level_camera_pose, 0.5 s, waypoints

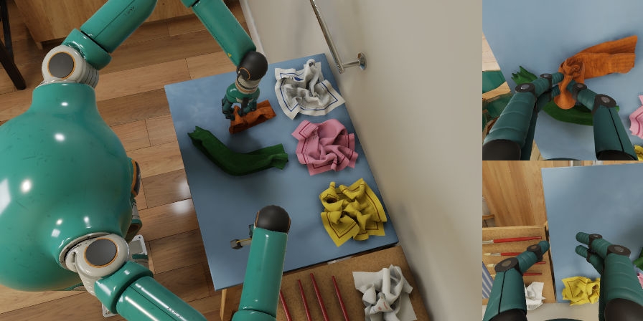R 115 1299 338, -1 100 0, -27 0 96, 40, tips 0 -29 145, 12 28 147, -12 28 147. L 50 1350 751, -15 99 -2, 99 15 8, 2, tips 0 12 146, 12 -6 147, -12 -7 147. Base. Camera 2180, 4 91 41, 100 -5 0
R529825334499600500473500596040t500500500i500500500m500500500 L512837438485599498599515508002t500500500i500500500m500500500 B500500500

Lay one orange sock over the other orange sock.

Rt500499500i500501500 L518836440464593491590537523000t500487494i500510495m500511495
